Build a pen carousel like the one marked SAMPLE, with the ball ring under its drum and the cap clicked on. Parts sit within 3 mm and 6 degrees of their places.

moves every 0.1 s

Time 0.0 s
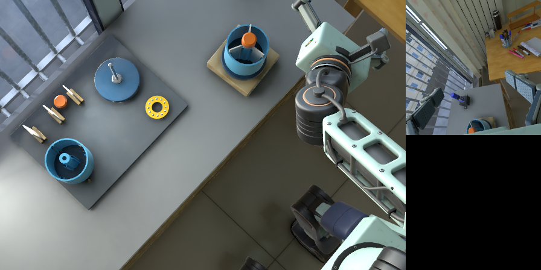C581 R565738343530555578582526450138e585654227

hold
R499501500
R497505500499499500500
R492512499497497500500
R486520498494496500500
R480527497492494499500
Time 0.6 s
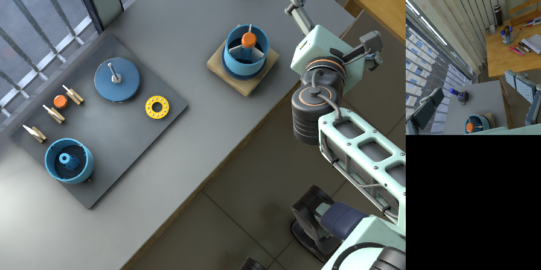C581 R562743343528558577584524451138e582654229

R475534496491493499500
R471541494490491500500
R467546491488490500500
R465550487487489500500e466506516
R463552484487488500500e460509514
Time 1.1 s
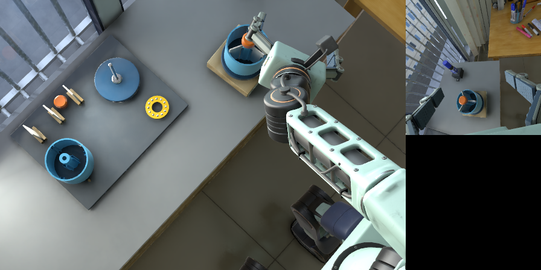C581 R545766339517572567592514462138e568656237

R463552482488488500500e458511512
R464554479488488500500e455515512
R465552479489487500500e454518508
R466551478490486500500e451522504
R467549479492486500500e450526499
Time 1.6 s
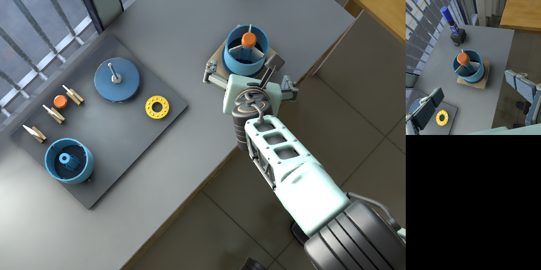C581 R525794328503584554598507483138e542665242

R470544481495487500500e452528495
R472540483497486500500e453531490
R474536485498486500500e454534485
R473531490501485501500e456537481
R474526492502485501500e461538478
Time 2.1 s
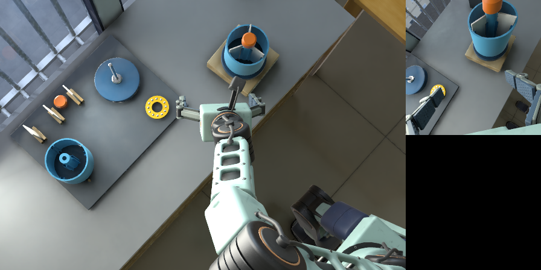C581 R510815319491587549599506509138e517682235

R475521495504485501500e465540474
R476516496505485501500
R476511498506485501500
R476507499507485501500
R477505498508486502500e482537472
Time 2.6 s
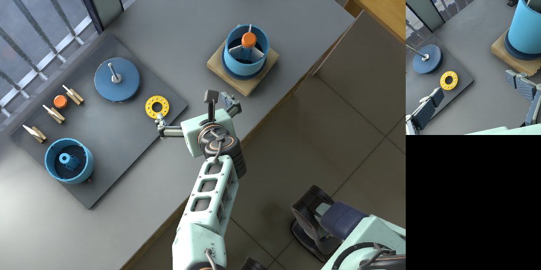C581 R496823317475581552593505537138e502702222

R479502498507487502500e486535473
R481500498507488501500e490531476
R483499498506489501500e493525481
R486499498505491501500e495521485
R489499499504494501500e497516489
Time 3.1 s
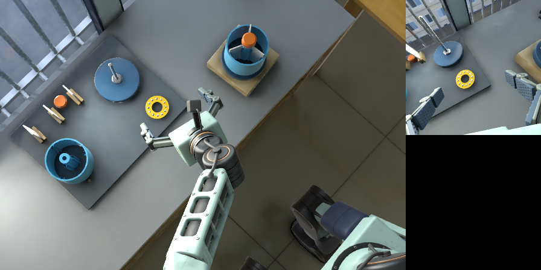C581 R486823316462574555583501556138e497717211

R493499499503496501500e498510492
R497499499e499505496
Re500502499
R500500500
hold
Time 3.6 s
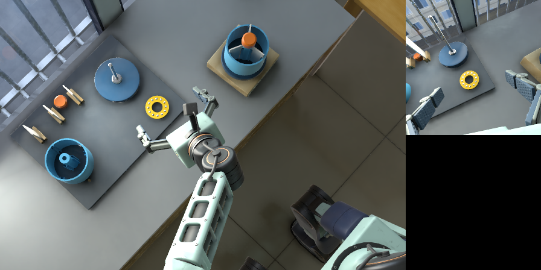C581 R484823315459573555580500559138e496720209

hold
R496501500502500501460
R492502500504500503460
R489506501507499505460
R489509504509499506460
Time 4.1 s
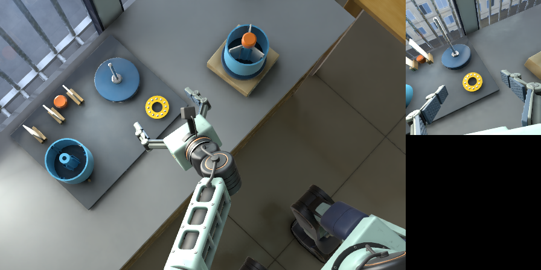C581 R481824316456568559580500560118e496727204

R492509505508500506460
R496508504505500504466
R498506503503500502500
R499505502
R500503501
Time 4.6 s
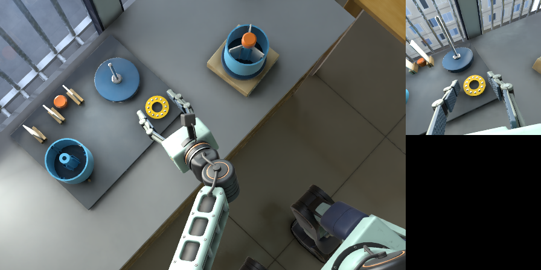C581 R479828317452559564580500560070e495741200

hold
hold
hold
R500500500500500500475
hold
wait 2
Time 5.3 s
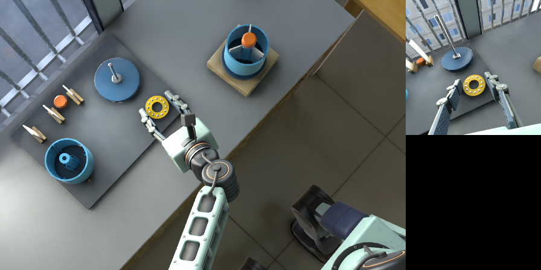C581 R479828318452559564580500560053e495741200

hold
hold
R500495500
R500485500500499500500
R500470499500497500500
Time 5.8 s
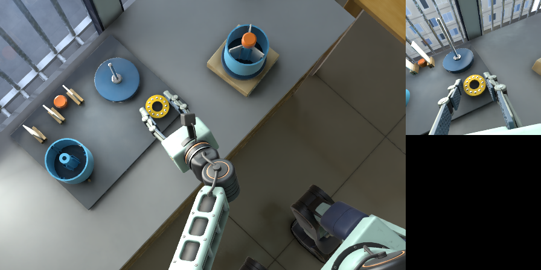C581 R479825317451559564580500560053e495739200

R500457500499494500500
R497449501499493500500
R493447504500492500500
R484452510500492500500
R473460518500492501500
